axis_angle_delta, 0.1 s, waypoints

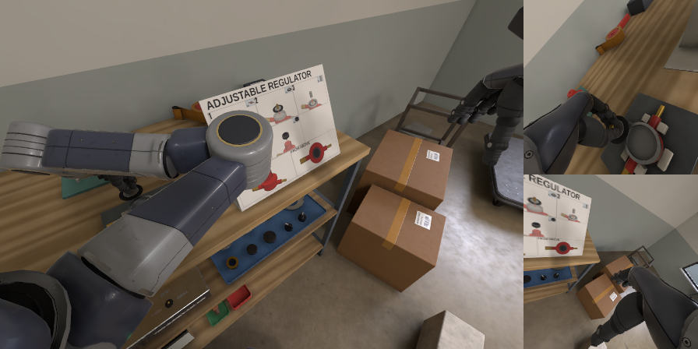R 481 -257 292, 0 0 -100, 100 0 0, 96, tips 15 -12 123, 21 106 124, 4 106 125, -13 107 122, -28 104 102. L 407 422 90, 0 0 -100, -93 -37 0, 0, tips 15 -39 124, 23 -52 125, 6 -56 125, -10 -42 58, -22 -41 53. Base. Head 12 44. Camera 114 17 495, 70 15 -70, 21 -98 0

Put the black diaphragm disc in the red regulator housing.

right position: 0.0 0.0 0.0
left position: -1.0 -2.3 0.0; rotation: -0.78 0.46 -0.41 0.3; gripper: 0.0; thumb: 0.0 -0.7 -0.2; index: -0.1 0.1 0.0; middle: 0.0 0.5 -0.3; ring: 0.0 0.0 0.0; little: 0.0 0.0 0.1
base: 0.0 0.0 0.0
head: -0.3 -0.4
